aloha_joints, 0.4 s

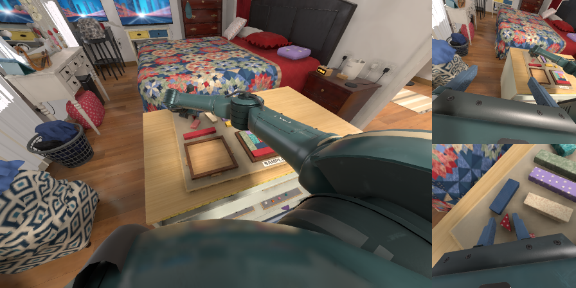R joints 77 13 -87 43 -142 77 88, 705 -254 832, 44 -51 -74, -76 -65 1, 36. L joints 32 77 63 142 -59 105 42, 223 295 1209, 85 -29 -45, -33 -94 -1, 110. Torso joints 329. Base. Head -30 46. Camera 99 -40 1258, 60 -35 -72, -50 -87 0
[0.554, 1.343, 1.091, 2.484, -1.037, 1.831, 0.739, 1.00, 1.345, 0.227, -1.516, 0.749, -2.473, 1.336, 1.540, 0.33, 0.329, 0.000, 0.000, 0.000, -0.521, 0.800]

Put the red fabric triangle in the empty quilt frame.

[0.554, 1.343, 1.091, 2.484, -1.037, 1.831, 0.739, 1.00, 1.345, 0.227, -1.516, 0.748, -2.473, 1.335, 1.540, 0.14, 0.329, 0.000, 0.000, 0.000, -0.520, 0.800]
